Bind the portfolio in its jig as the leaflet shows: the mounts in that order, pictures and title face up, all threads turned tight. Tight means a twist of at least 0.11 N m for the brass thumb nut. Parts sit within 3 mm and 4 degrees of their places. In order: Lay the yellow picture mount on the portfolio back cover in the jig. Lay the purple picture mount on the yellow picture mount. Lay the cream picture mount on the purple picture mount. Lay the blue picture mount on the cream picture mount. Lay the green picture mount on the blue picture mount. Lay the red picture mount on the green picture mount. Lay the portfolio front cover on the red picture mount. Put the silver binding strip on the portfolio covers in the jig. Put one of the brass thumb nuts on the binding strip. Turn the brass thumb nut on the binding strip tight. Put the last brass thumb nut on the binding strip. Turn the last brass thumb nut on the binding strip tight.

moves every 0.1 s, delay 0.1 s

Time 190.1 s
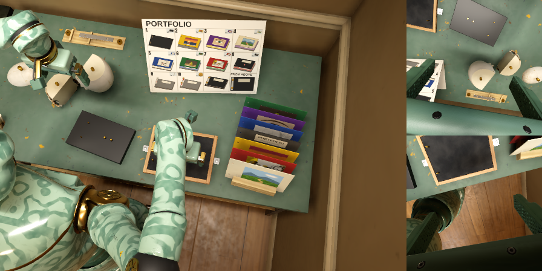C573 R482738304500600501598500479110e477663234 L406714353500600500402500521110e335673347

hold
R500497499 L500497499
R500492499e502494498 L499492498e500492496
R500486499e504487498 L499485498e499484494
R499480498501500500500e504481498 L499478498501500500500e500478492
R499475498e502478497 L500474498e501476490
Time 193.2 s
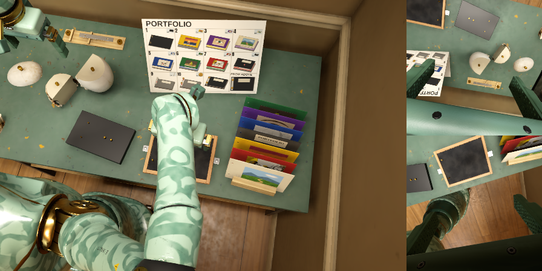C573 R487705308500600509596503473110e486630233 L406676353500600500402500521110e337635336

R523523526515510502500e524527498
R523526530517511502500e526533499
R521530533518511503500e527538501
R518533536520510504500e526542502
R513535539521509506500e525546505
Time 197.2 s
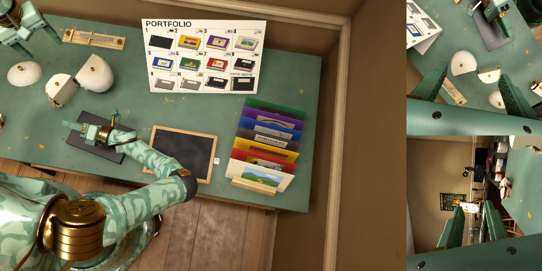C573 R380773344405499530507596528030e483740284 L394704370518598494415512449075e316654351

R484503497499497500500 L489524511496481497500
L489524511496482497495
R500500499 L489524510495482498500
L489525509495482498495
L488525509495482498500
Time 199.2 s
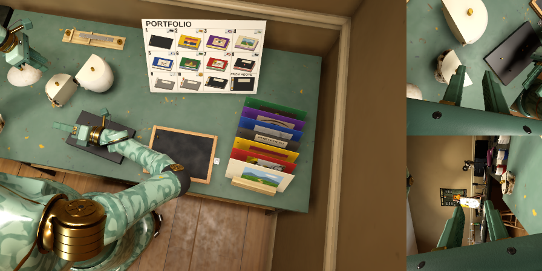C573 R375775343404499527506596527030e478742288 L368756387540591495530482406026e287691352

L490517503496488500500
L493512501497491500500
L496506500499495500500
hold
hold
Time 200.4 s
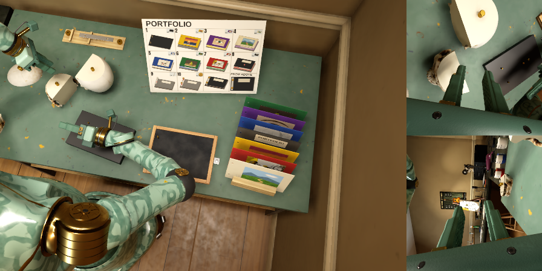C573 R383775343405499531508596526030e484742283 L374763389541591496542477412026e292695354

B509457441
B509450432
B510446426
B511442421
B511441420
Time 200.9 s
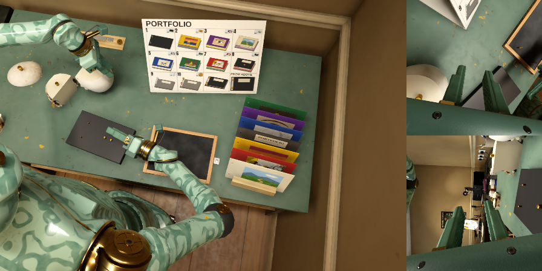C573 R426775337414499551513596524030e511742257 L428763384539591486521477405026e340696368

B511441420
B511442421
B510445425
B509449431
B509454437
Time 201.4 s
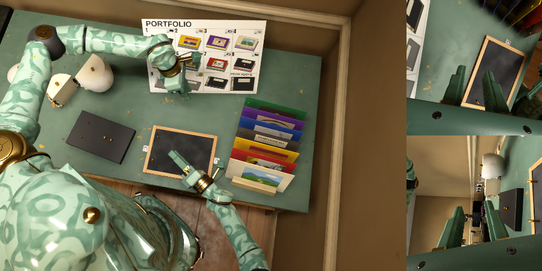C573 R477775315432499573519596519030e536742214 L493763360533591476494477403026e403696369

B508461446
B507468456
B505477469
B504486480
hold
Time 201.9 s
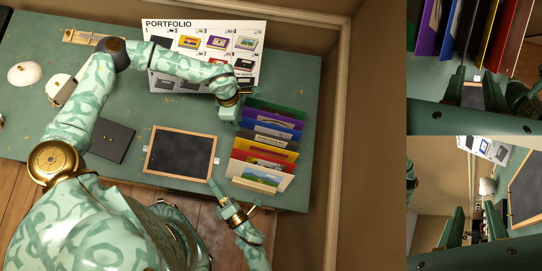C573 R506775294447499584523596516030e545742184 L529763335528591471476477406026e443695361

hold
hold
hold
hold
hold
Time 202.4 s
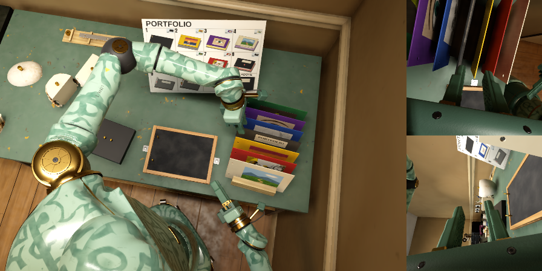C573 R507775293448499585523596515030e546742182 L531763334528591470475477406026e446696360

hold
L501509495
L503519490500501500500
L504526488
L503526489500501499500
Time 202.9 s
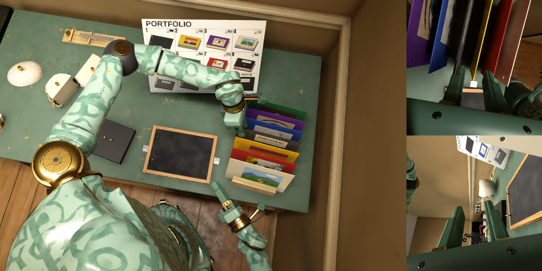C573 R507775293448499585523596515030e546742182 L532767332528591470474477406026e447698360

L501524491
L499519493
L499515496500500500500
L499512497
L499506498
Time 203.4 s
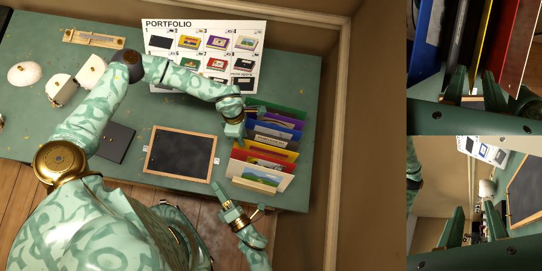C573 R507775293448499585523596515030e546742182 L533778328528591469473477407026e450704357

hold
hold
L500500500500500500474
hold
hold
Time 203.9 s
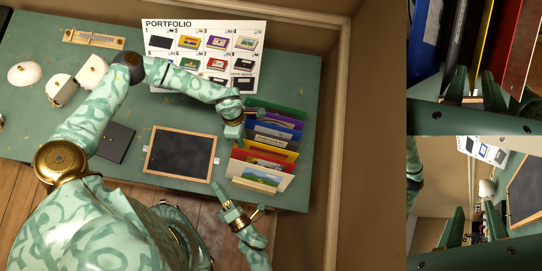C573 R507775293448499585523596515030e546742182 L533780327528591469473477407008e450705357

hold
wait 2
R504497495504501500500 L500488503
R508493490509502500500 L501477505
R512490485514504500500 L502469507
R514489482516505500500 L502468507
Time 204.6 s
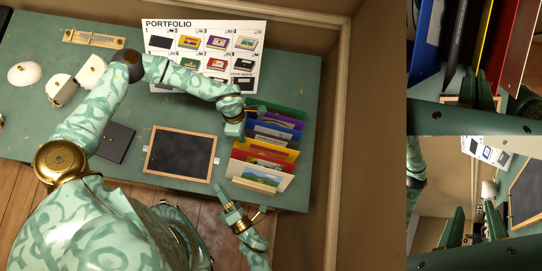C573 R509773291449494586523595521030e545743180 L533776328528591469473476407001e449703358

R516489480517505500500 L503462509
R516489481517504501500 L503458509
R513491485514504501500 L503454510
R509493489510503500500 L503451511
R504495494 L501447512499500500500
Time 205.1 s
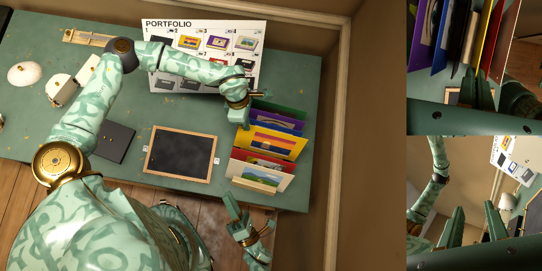C573 R517768282456470584525586544030e539746174 L534756333528591469473477407001e448693360

R501498498502500500500 L496448510497501501500
L480465503491502503500
L464482497485503504500
L455495493481503505500
L453500492480504505500
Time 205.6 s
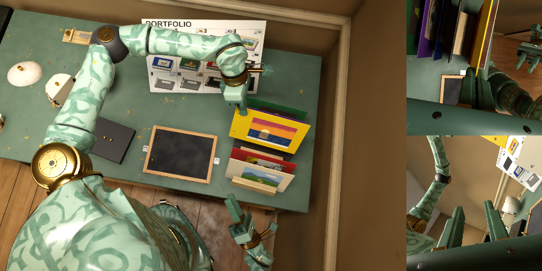C573 R518767280456466583526584548030e538747173 L527735336525588458472465411001e441685362

L453504491481504505500
L452508491481504506500
L452514491481504506500
L452519492481504506500
L455524493482503505500e475513498
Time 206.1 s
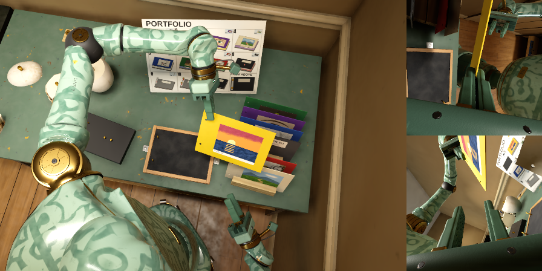C573 R518767280456466583526584548030e538747173 L503738332514570430471435430001e423691365

L459526493483503505500e481511498
L466524494486503504500
L475518496490502503500
L487509498495501502500
L495503499
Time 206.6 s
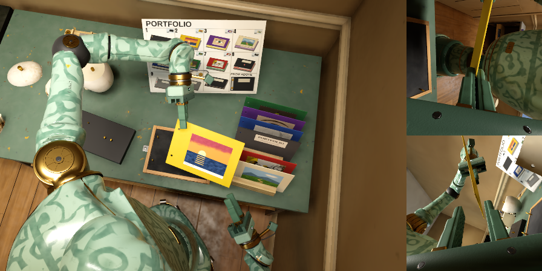C573 R518767281456466583526584548030e538747173 L484749329505550413473417451001e414697364

L499500499
hold
hold
hold
R494497508501501501500
R488494515501502501500
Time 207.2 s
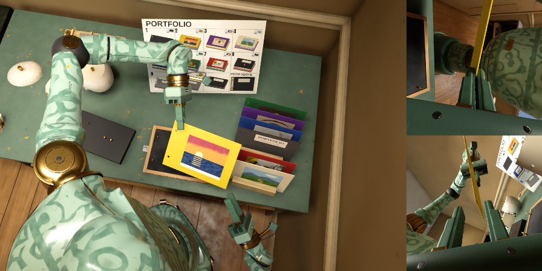C573 R518767281456466583526584548030e538747173 L483750329505549413474416452001e414697363

R486493518
R489493518
R492493515
R494495511
R497497505
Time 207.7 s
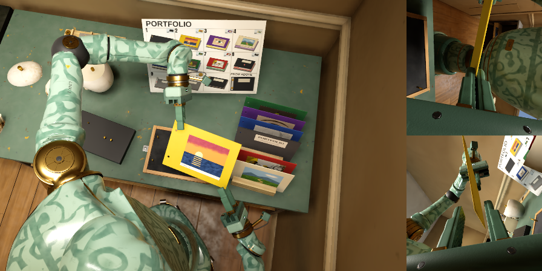C573 R512764289458465584526584548030e536750179 L483750329504549413474416452001e414697363

hold
hold
R500500499500500500470
hold
hold
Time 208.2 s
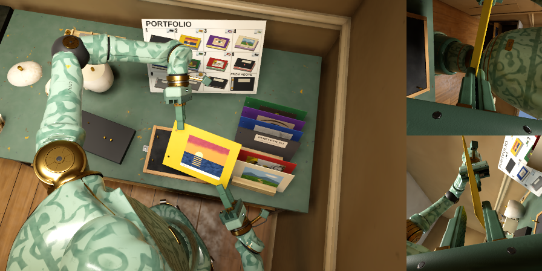C573 R512763290458465584526584548009e536750179 L483750329504549413474416452001e414697363

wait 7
R500499499
hold
hold
L500500500500500500523
hold
hold
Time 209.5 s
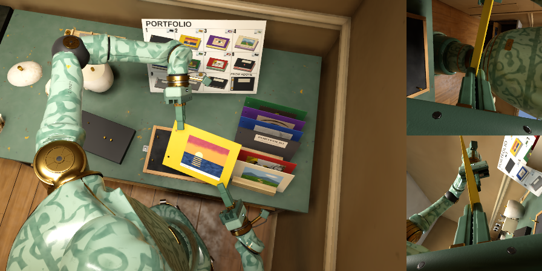C573 R512763290458465584526584548001e536750179 L483750329504548412474416453001e414697364

hold
hold
hold
R497503495
R493509487
R490515488496499500500
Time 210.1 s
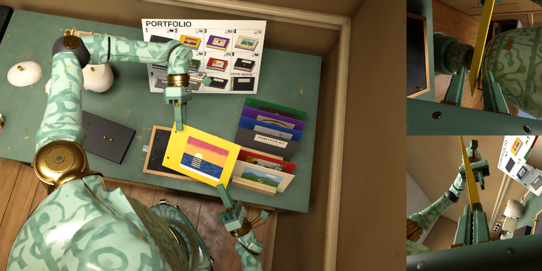C573 R511764289458465584526584548001e536750179 L483750329504548412474416453024e414697363

R489518499490498500500
R489519511486497500500 L497503501502501499500
R490517519484496500500 L492509502506503497500
R491515522484495500500 L486514503509505496500
R491515522484495500500 L482518503512507494500
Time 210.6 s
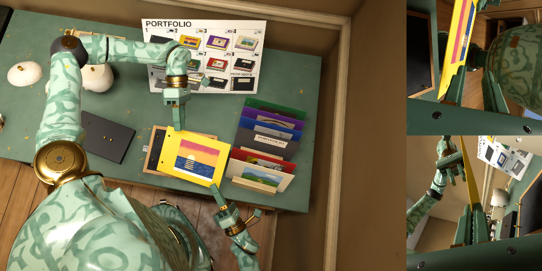C573 R506774292454483587524592530001e537749179 L480753329503553415470420449024e413697363

R492515521483496500500 L480520504513509493500
R492515521483496500500 L479521504514509493500
R492516521484496500500 L479521504514509493500
R493517519485496500500 L479522504514509493500
R494518514488497499500 L478522505514508494500
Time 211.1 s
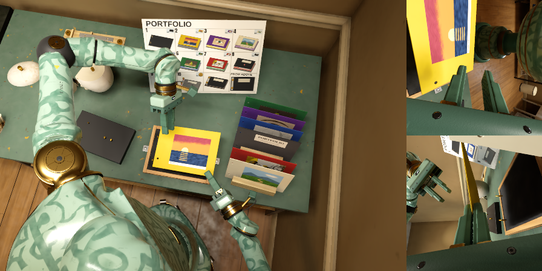C573 R501782304447508584522597504001e544744193 L470764332499571430453438437024e405696362

R497520508493498499500 L479521505515508493500
R498516503 L480520505515509493500
R499508500 L480521505514509493500
R500502499500500500500 L480520505514509494500
L480519505514508494500
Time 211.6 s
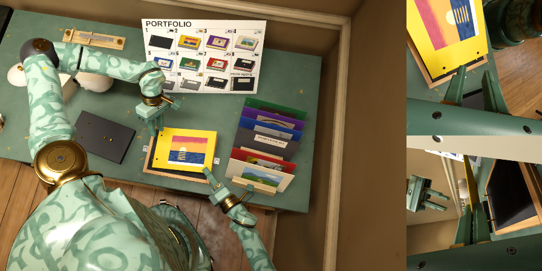C573 R500789307445516582523597496001e544742202 L459775334500587451436462433024e396694360

L483517504512507494500
R500499500 L487513503509506495500
L492507502506504497500
hold
L499501499
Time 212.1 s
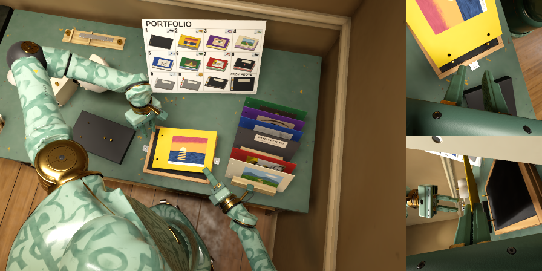C573 R500790307445516582523597496001e544742202 L453782336503594466427479435024e389693357

hold
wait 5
R494502499500501500500 L500499499
R488505499
R486506499500501500500 L500499500
R490505500500501500500
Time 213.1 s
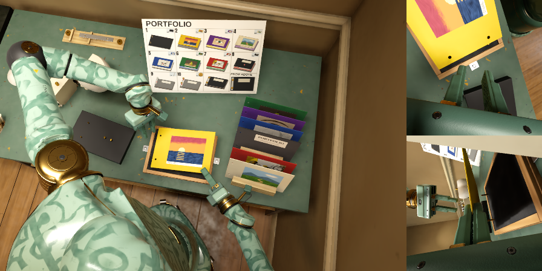C573 R498791307446517582523597496001e542744201 L453782336503594466427479435024e389693357

R494505500500501500500
R498504500
R499505499
R500505499
R500505500
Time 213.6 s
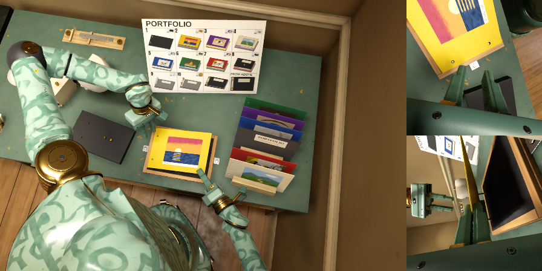C573 R495794307447517583523597495001e539746201 L453782336503594466427479435024e389693357

R500504500
R500503500
hold
hold
hold
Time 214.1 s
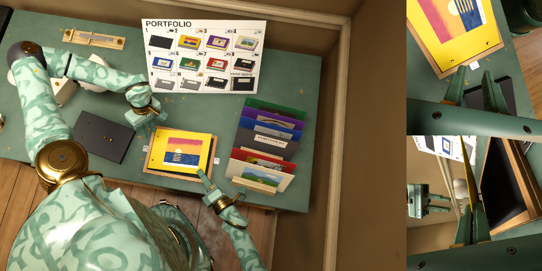C573 R495796307447517583523597495001e538747202 L453782336503594466427479435024e389693357

R500499500500500500521 L511492502500498500500
R500499500500500500540 L523485505499496499500
R501500499500500500533 L534479508499494499500
R500500499500500500533 L542476510499492499500
L548477511499490499500e532499511
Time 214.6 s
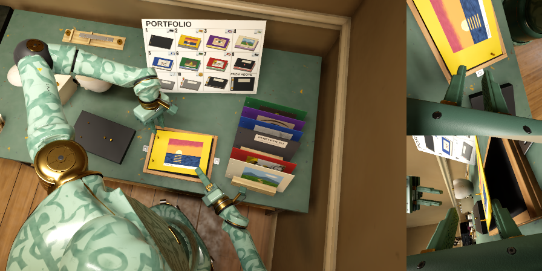C573 R495796307447517583523597495064e538747202 L463775339506594465431479431024e393693359

R500499500500500500513 L551481512499490499500e537499511
L555485513499490499500e540504509
R501499499 L555490513499490499500e542505507
R503500494 L555496513499489498500e541507504
R508500487 L555499513500489498500e542508502
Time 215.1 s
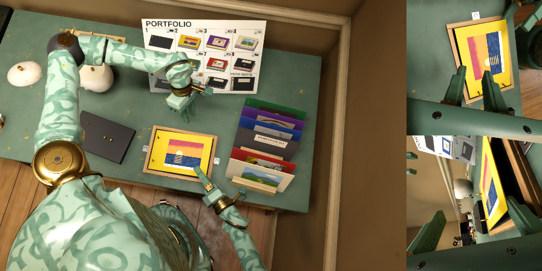C573 R495795306447517583523597495088e538746202 L491767345513593465445478420024e412694364

R512500481 L555500513500489498500e544508499
R514499478 L556500513499489498500
R511492482 L555501513499490498500
R507485487 L554502514500490499500
R504475493 L552501514500490499500
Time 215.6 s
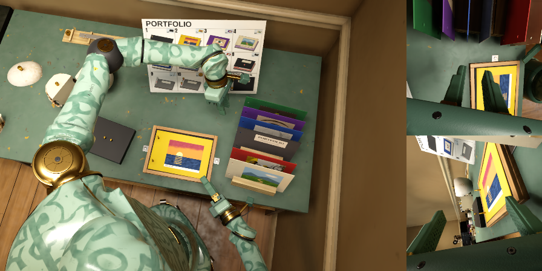C573 R501794297447517583523597495088e543744194 L520767352522591466460476411024e436699362

R503470495 L549501512500490498500
R502472497 L539501510500492498500
R501478498 L528501508501494499500
R500488499501500501500 L514501505501496499500
R499495499 L505501502
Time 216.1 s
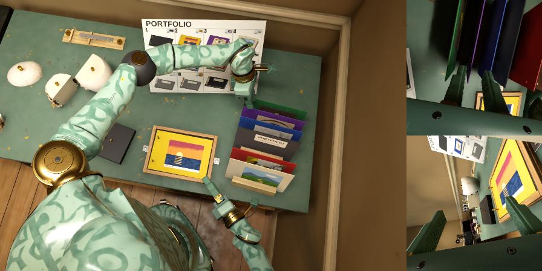C573 R503781295447517583523597495088e550738188 L541767357527591468472476407024e457701355

hold
hold
R500500500
hold
L499505499
L499515497500501500500
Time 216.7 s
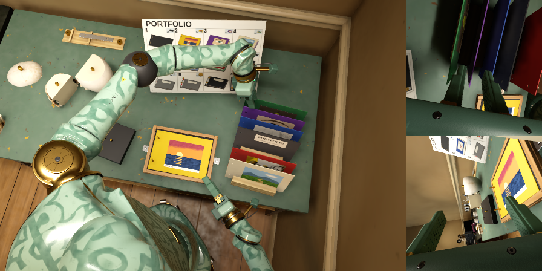C573 R503780295447516583523597495088e550738188 L541768357528591469473476407024e458702354

L499521495
L499521495
L498517495
L498514496
L499509498
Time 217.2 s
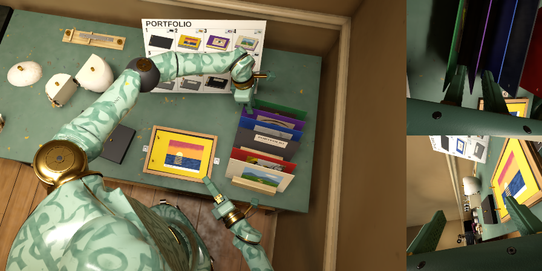C573 R503780295447516583523597495088e550738188 L541777355528591469472476407024e459707352

L499505499
hold
hold
L500499500500500500476
hold
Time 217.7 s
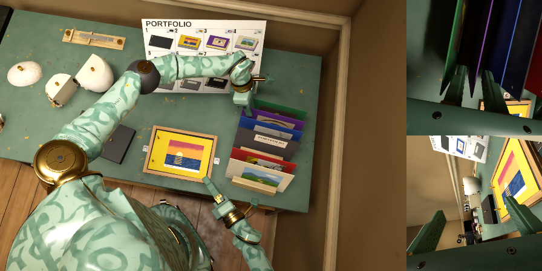C573 R502780295447516583523597495088e550738188 L540780355528591469472476407024e459708352

hold
hold
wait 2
R504497496504501500493 L501489502
R508493493508502500482 L502478504
R511490489512502500500 L502470506
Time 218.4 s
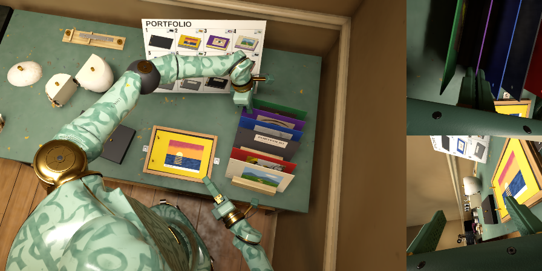C573 R503780295447515584523597497082e549738187 L541779355528591469473476407001e459707352

R513488487514503499488 L501471506
R516487486516503499500 L502466508
R517487485517503500488 L503462509
R517486484518504500500 L503456510
R516486484518504500490 L503454510
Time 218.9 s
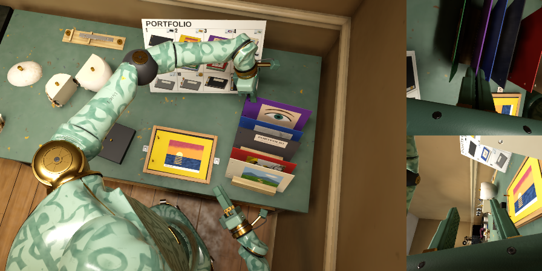C573 R510774288451493587524595521046e544742177 L542762359528591469472476407001e458698355

R515487485517503500500 L503451511
R514488486515503500495 L500451509499500500500
R512491489512503501500 L486460498494501502500
R508493491509502501500 L469473485488502503500
R503496496505501500500 L457486476484503504500
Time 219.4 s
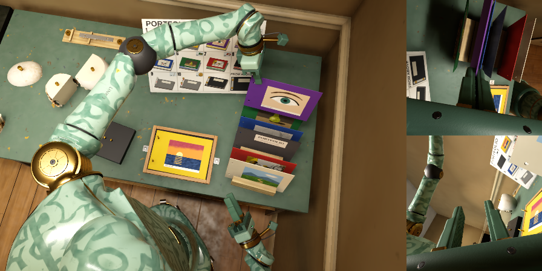C573 R518768281456470585526586544031e540745173 L541738362527590466472473408001e458686356

R501498499 L451494471482504505500
L450500468482504505500
L450503468482503505500
L451508469482503506500
L451512470482504506500
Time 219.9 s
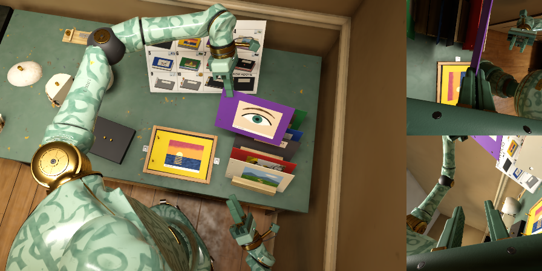C573 R519767280457466584526584548031e539746173 L517735348518578440471446421001e437689363

L452517471482504505500
L455520472483503504500
L458523474485503505500
L463523477487503504500
L470520482489502503500e483507498
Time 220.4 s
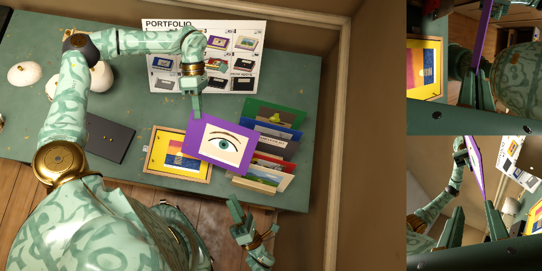C573 R519767280457466584526584548031e539746173 L494743334508558419472424442001e420697364

L478515487492501502500
L488508493496501502500
hold
hold
hold
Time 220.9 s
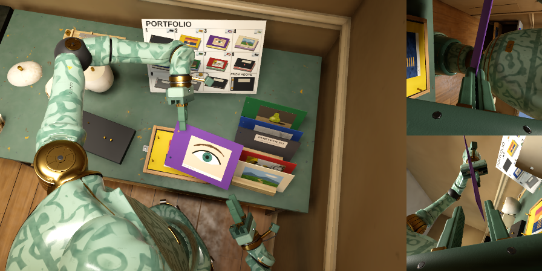C573 R519767280457466584526584548031e539746173 L484750329504549413474416452001e415699363

R496495509500499500500
R492491518
R491490521500499499500
R491492518
R492494514
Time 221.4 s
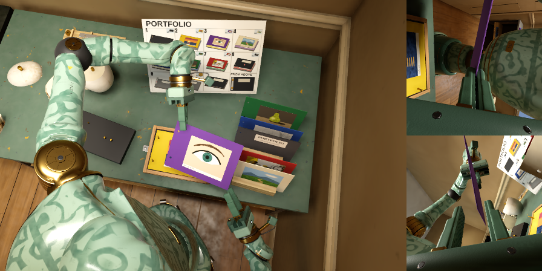C573 R517764286456466583526584548031e539747177 L484750329504549413474416452001e415699363

R493495511
hold
R499498502 L500499500499500499500
hold
R500500500500500500469 L499500499
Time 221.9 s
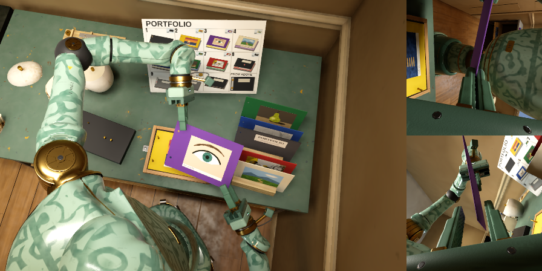C573 R514762290456466583526584548031e539747180 L484750329504549413474416452001e415699363

L499500499
hold
R499499499
hold
hold
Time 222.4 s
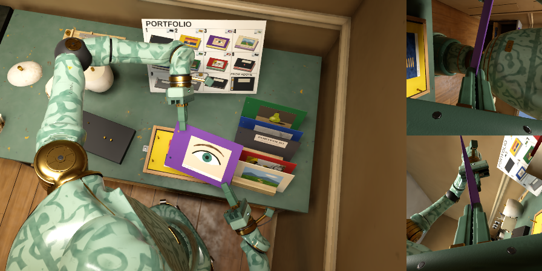C573 R515762291456467583527584548001e539747180 L484750328504548412473416453001e415699363

hold
hold
L500500500501500500523
hold
hold
hold
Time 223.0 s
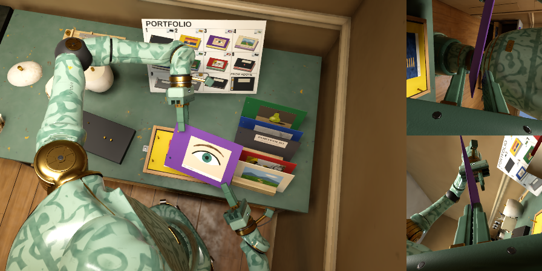C573 R514762290456467583526584548001e539747180 L484750328504549413473416452024e415699363

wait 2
R498503495
R494510487499500500500
R491516487496499500500
R488519498491498501500
R488520511486497501500 L497502501501501500500
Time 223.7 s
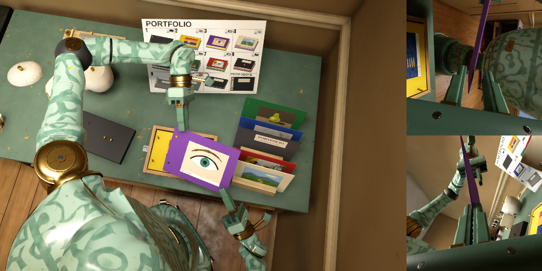C573 R512766287455469584526585546001e538748177 L484750328504549413473416452024e415699363

R489518519484497500500 L492508502505503498500
R490517522483496500500 L486514503509505495500
R489517522483496500500 L482518503512507494500
R489517522483496500500 L479520504513508493500
R489517522483496500500 L479522504514509493500
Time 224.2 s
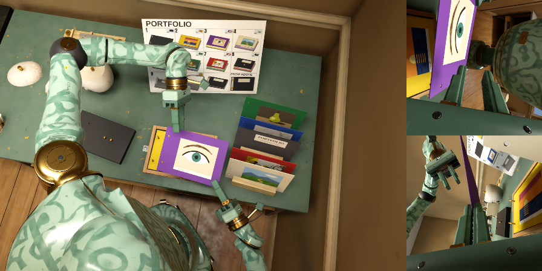C573 R507776296450492586523595522001e542745185 L479755330501558419466424445024e411698363

R491518520484497500500 L479522504514509493500
R492521518485497499500 L479521504514509493500
R494522513489498500500 L479521505514509493500
R496522507494499500500 L479521505514509493500
R498518501 L480521505514508493500
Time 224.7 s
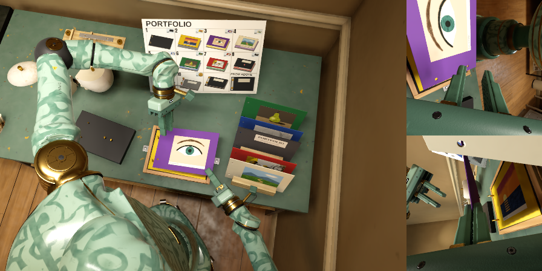C573 R502787306446515583523597497001e545741200 L468767332499577436447445435024e402697361

L480520505514508493500
L480519505514509494500
L481519505514509494500
L484517504512507494500
L487513503509505495500
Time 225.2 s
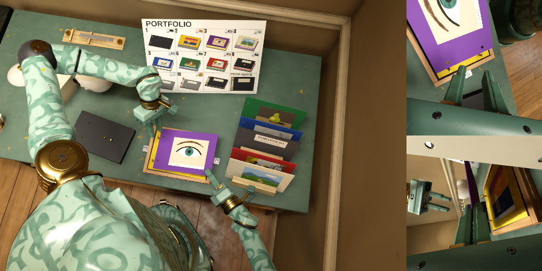C573 R502791306445517582523597496001e543742202 L458778335501590457431469434024e393695359

L491508502506504497500
R500500500
L500500500501500500500
hold
L500500499
